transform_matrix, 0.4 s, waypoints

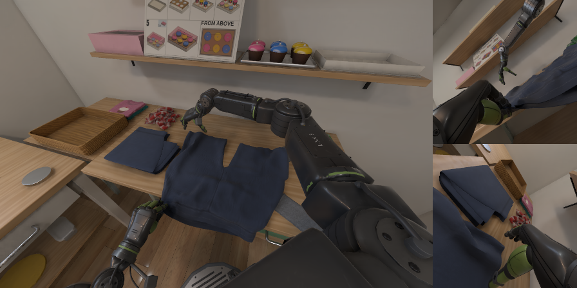R 679 -194 961, 19 -18 -97, 67 74 -1, 96, tips 15 -10 124, 21 101 126, 4 104 125, -13 104 122, -27 101 104. L 388 41 873, 59 -52 -61, -46 41 -79, 0, tips 15 -39 125, 21 -53 126, 4 -50 125, -13 -47 122, -27 -49 109. Base. Head -26 43. Camera 98 -36 1408, 66 -32 -68, -43 -90 0
right matrix: -0.714 0.675 0.186 0.679 0.650 0.738 -0.180 -0.194 -0.259 -0.008 -0.966 0.961; gripper: 0.096; thumb: 0.015 -0.010 0.124; index: 0.021 0.101 0.126; middle: 0.004 0.104 0.125; ring: -0.013 0.104 0.122; little: -0.027 0.101 0.104
left matrix: -0.663 -0.455 0.594 0.388 -0.748 0.413 -0.519 0.041 -0.009 -0.789 -0.615 0.873; gripper: 0.000; thumb: 0.015 -0.039 0.125; index: 0.021 -0.053 0.126; middle: 0.004 -0.050 0.125; ring: -0.013 -0.047 0.122; little: -0.027 -0.049 0.109
base: 0.000 0.000 0.000
head: -0.450 0.751

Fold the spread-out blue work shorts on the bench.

right matrix: -0.693 0.693 0.201 0.688 0.667 0.721 -0.187 -0.189 -0.274 0.005 -0.962 0.954; gripper: 0.074; thumb: 0.015 0.003 0.125; index: 0.021 0.091 0.125; middle: 0.004 0.090 0.125; ring: -0.013 0.092 0.122; little: -0.027 0.089 0.109
left matrix: -0.663 -0.454 0.595 0.388 -0.749 0.413 -0.519 0.041 -0.010 -0.789 -0.614 0.873; thumb: 0.020 -0.076 0.106; index: 0.019 -0.030 0.116; middle: 0.005 -0.041 0.120; little: -0.028 -0.050 0.109
head: -0.448 0.752
